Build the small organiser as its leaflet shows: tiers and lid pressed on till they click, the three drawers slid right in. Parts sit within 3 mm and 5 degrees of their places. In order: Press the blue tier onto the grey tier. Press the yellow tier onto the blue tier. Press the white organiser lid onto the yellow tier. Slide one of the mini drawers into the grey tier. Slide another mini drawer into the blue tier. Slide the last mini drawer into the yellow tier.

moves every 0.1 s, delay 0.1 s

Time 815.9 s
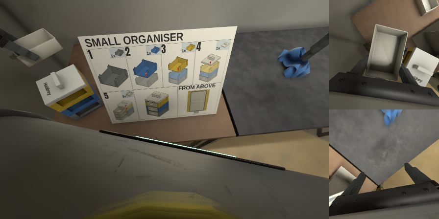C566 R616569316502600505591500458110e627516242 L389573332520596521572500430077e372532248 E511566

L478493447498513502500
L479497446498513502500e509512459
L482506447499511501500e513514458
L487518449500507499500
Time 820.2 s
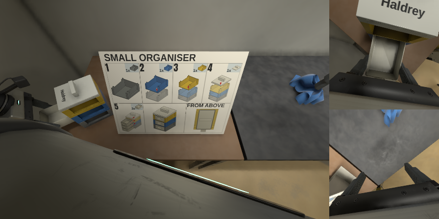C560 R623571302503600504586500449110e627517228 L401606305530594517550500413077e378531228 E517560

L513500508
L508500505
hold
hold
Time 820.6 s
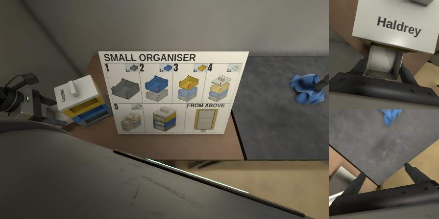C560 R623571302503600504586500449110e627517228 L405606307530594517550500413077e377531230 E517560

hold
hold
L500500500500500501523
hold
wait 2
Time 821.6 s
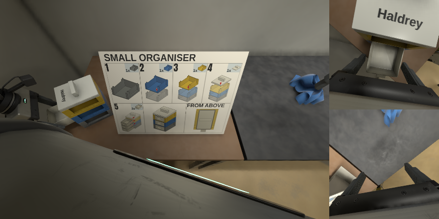C560 R623571302503600504586500449110e627517228 L399607304530594517550500413100e379531226 E517560

L480503488
L490502494
L498501498500500501500
L500500500
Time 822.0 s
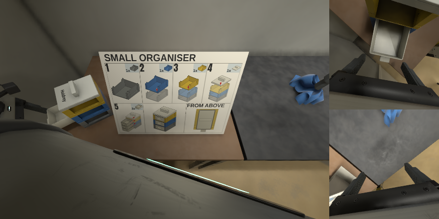C560 R623571302503600504586500449110e627517228 L393608300530594517550500414100e380531223 E517560

hold
hold
hold
L500500500500500500460
L500500500500500500460
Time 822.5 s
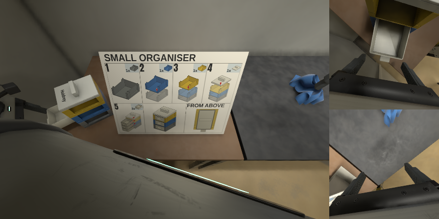C560 R623571302503600504586500449110e627517228 L393608300530594517550500414100e380531223 E517560

L500500500500500500460
L500500500500500500485
hold
hold
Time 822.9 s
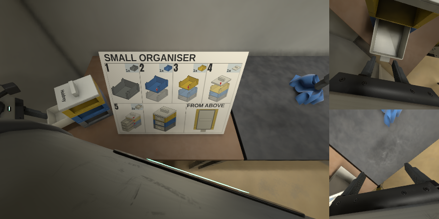C560 R623571302503600504586500449110e627517228 L393608300530594517550500414046e380531223 E517560

L504500502
L509500506
L516500510
L523500513
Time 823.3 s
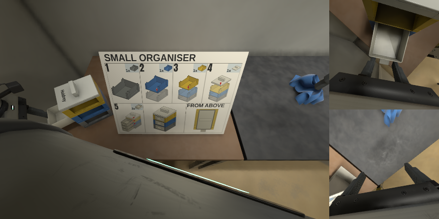C560 R623571302503600504586500449110e627517228 L396608303530594517550500414046e379531226 E517560

L526500515e494503515
L528500516
L524500515
L517500511
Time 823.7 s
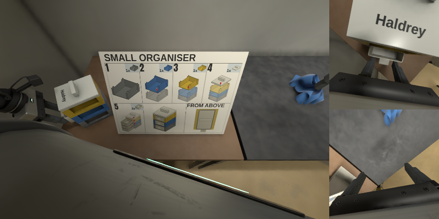C560 R623571302503600504586500449110e627517228 L407608309529594517550500414046e376531233 E517560

L511500506
L506500503
L503500502
hold
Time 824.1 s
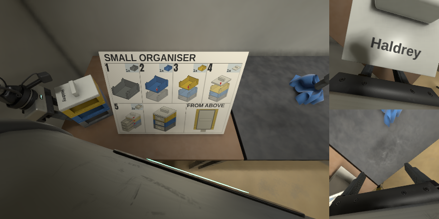C560 R623571302503600504586500449110e627517228 L411608311529594517550500414046e375531236 E517560

hold
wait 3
L496486498500500500540
L490474497500501500540e504499485
L482476506500505500540e501502498
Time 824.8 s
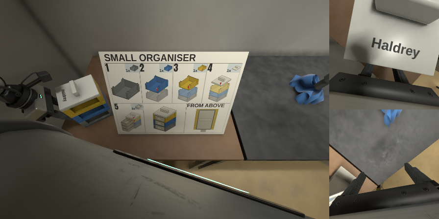C560 R623571302503600504586500449110e627517228 L410604310529594517550500413064e376531233 E517560

L475486520499510501521e495503518
L472502533499514502500
L472515540499516502500
L472521543499516502500
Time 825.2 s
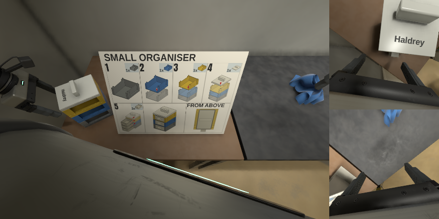C560 R623571302503600504586500449110e627517228 L399601320530595511536500407100e374531247 E517560

L474521545500515502500
L482521547500513502500
L493518549500509503500
L512513548500500502500
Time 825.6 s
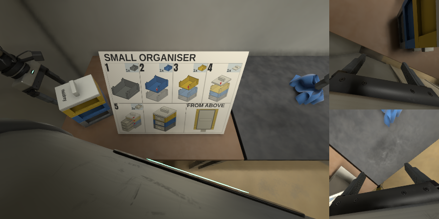C560 R623571302503600504586500449110e627517228 L390609340530595504515499401100e376529275 E517560

L530508543500493501500
L543504535500487501500
L549500528501483500500
L552496523501482500500
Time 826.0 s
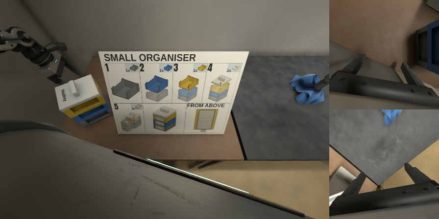C560 R623571302503600504586500449110e627517228 L404612357528596507527499404100e382527290 E517560

L553494519501481500500
L553493517501480499500
L553493515501480499500
L552492513501480499500
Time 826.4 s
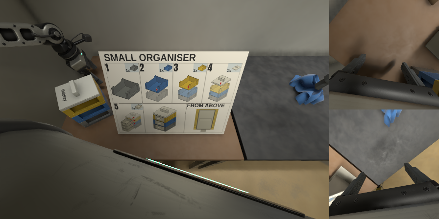C560 R623571302503600504586500449110e627517228 L427610365525595516553500415100e387526298 E517560

L552492512500480499500
L552492511500480499500
L552492511501480499500
L551492511501480499500
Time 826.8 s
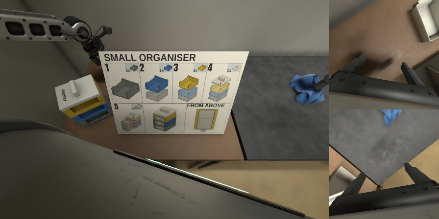C560 R623571302503600504586500449110e627517228 L450607370520595523575500434100e397523309 E517560

L551492511501480499500
L551492511501480499500
L551492511501480499500
L551492511501480500500
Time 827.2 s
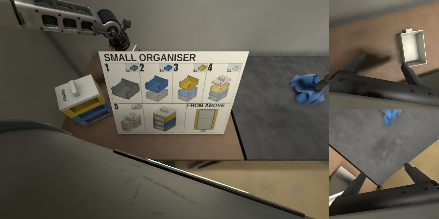C560 R623571302503600504586500449110e627517228 L472603374514594530591500458100e413522320 E517560

L549492510501480500500
L541493509501483499500
L531495506501488499500e533496509
L518497504501493500500e521497505
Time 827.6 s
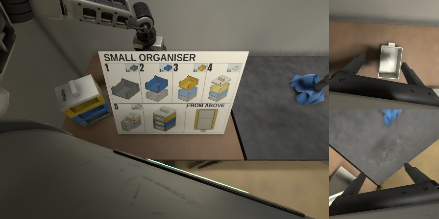C560 R623571302503600504586500449110e627517228 L491600378506594533599500484100e431521327 E517560

L508498502500496500500e510498502
L502500500500499500500e504500501
hold
L500500500
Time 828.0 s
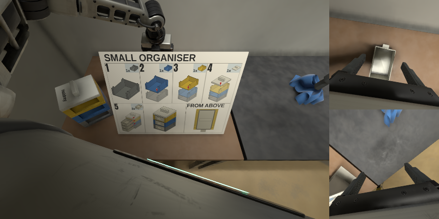C560 R623571302503600504586500449110e627517228 L495599379504594534599500489100e434521327 E517560

hold
hold
hold
L501513503
L502525505
